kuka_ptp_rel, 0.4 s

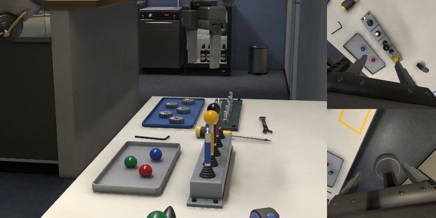R joints 129 -2 -104 94 -71 38 -172, 457 19 272, 0 0 -100, 0 -100 0, 110. L joints -33 147 -3 80 -45 52 -157, 513 575 268, 0 1 -100, 99 -10 0, 80. Torso joints 666. Camera 1467 -195 456, -80 55 -24, 57 82 -1

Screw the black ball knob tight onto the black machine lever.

END
